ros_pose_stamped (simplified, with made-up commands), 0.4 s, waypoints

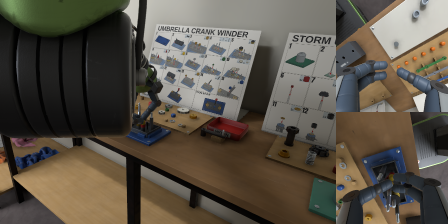R 392 -31 42, 2 -1 -100, -97 22 -2, 0, tips 0 -8 129, 12 11 132, -12 7 130. L 460 377 110, 0 0 -100, 62 79 0, 17, tips 0 18 129, 12 -17 131, -12 -17 131. Base. Camera -50 -405 302, 78 51 -37, 56 -83 5
right_pose: {position: {x: 0.3922, y: -0.0310, z: 0.0423}, orientation: {x: -0.623, y: 0.783, z: -0.009, w: 0.003}}
right_gripper: {position: 0.0001}
right_thumb: {thumb_x: 0.0000, thumb_y: -0.0084, thumb_z: 0.1291}
right_index: {index_x: 0.0115, index_y: 0.0108, index_z: 0.1320}
right_middle: {middle_x: -0.0115, middle_y: 0.0069, middle_z: 0.1295}
left_pose: {position: {x: 0.4597, y: 0.3768, z: 0.1095}, orientation: {x: -0.328, y: -0.945, z: 0.002, w: 0.001}}
left_gripper: {position: 0.0173}
left_thumb: {thumb_x: 0.0000, thumb_y: 0.0177, thumb_z: 0.1295}
left_index: {index_x: 0.0115, index_y: -0.0167, index_z: 0.1308}
left_middle: {middle_x: -0.0115, middle_y: -0.0166, middle_z: 0.1305}
base: {forward: 0.0000, left: 0.0000, turn_left: 0.000}

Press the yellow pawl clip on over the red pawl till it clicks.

right_pose: {position: {x: 0.3924, y: -0.0310, z: 0.0405}, orientation: {x: -0.622, y: 0.783, z: -0.002, w: 0.000}}
right_gripper: {position: 0.0139}
right_thumb: {thumb_x: 0.0000, thumb_y: -0.0181, thumb_z: 0.1291}
right_index: {index_x: 0.0115, index_y: 0.0185, index_z: 0.1310}
right_middle: {middle_x: -0.0115, middle_y: 0.0157, middle_z: 0.1295}
left_pose: {position: {x: 0.4596, y: 0.3766, z: 0.1086}, orientation: {x: -0.328, y: -0.945, z: 0.001, w: 0.001}}
left_gripper: {position: 0.0159}
left_thumb: {thumb_x: 0.0000, thumb_y: 0.0177, thumb_z: 0.1288}
left_index: {index_x: 0.0115, index_y: -0.0174, index_z: 0.1302}
left_middle: {middle_x: -0.0115, middle_y: -0.0170, middle_z: 0.1309}
base: {forward: 0.0004, left: 0.0000, turn_left: 0.000}
